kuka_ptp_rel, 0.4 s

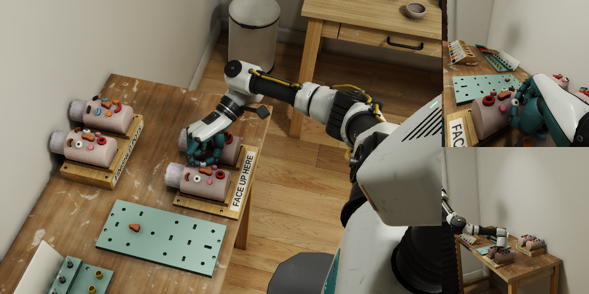R joints 4 55 64 121 -77 -73, 370 -434 80, 3 53 -85, 71 59 39, 5, tips 18 32 106, 18 60 108, 7 45 65, -10 42 57, -22 41 52. Torso joints 446. Base. Camera 140 286 1107, 15 -60 -78, -97 -25 1

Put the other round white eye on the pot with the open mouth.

PTP_REL {A1 0.10, A2 -0.29, A3 -0.07, A4 -0.29, A5 0.04, A6 -0.04}
GRIP(0.0)
